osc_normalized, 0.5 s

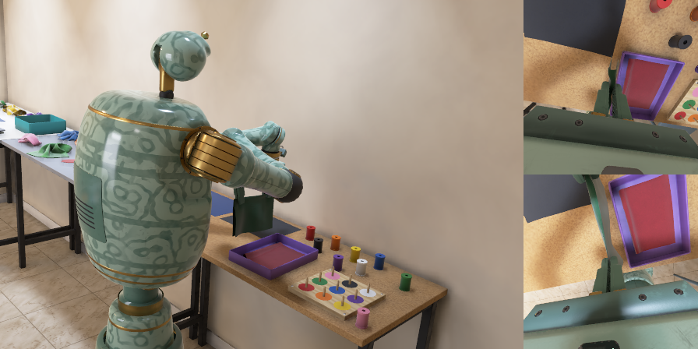R 404 103 167, 21 2 -98, 9 -100 0, 2. L 530 118 166, 0 0 -100, 10 -100 0, 8. Base. Camera -632 -1245 754, 61 74 -28, 78 -62 8

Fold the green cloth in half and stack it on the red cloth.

[0.000, 0.000, 0.000, 0.000, 0.000, 0.000, 0.95, 0.000, 0.000, 0.000, 0.000, 0.000, 0.000, 0.92, -0.001, 0.002, 0.000]
